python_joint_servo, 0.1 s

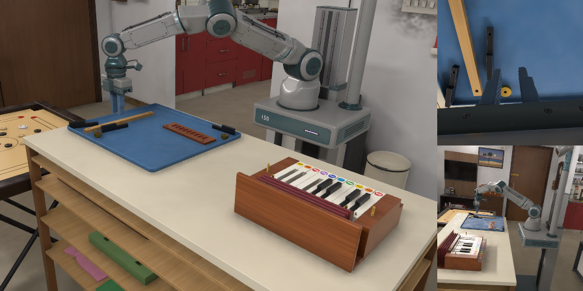R joints 19 60 -35 60 32 68 127, 606 -386 89, 0 -1 -100, -3 100 -1, 24. Torso joints 522. Base. Camera 1388 765 551, -69 -60 -39, -67 74 4
arm.servo_j([0.332, 1.054, -0.612, 1.048, 0.564, 1.184, 2.217])
arm.gripper.move(0.024)
torso.move(0.522)
base.move(0.000, 0.000, 0.000)

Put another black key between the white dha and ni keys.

arm.servo_j([0.400, 1.126, -0.629, 0.909, 0.594, 1.240, 2.342])
